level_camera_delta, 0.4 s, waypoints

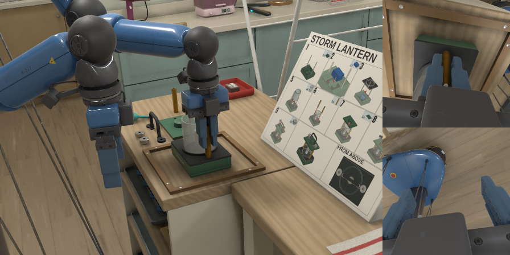R -165 379 720, 1 100 0, 10 0 -99, 94. L 2 458 963, 0 100 0, -94 0 -34, 14. Base. Camera 539, -3 40 92, 100 8 0

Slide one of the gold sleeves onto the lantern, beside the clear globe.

R500500500 L500503500500500500516 B500500500
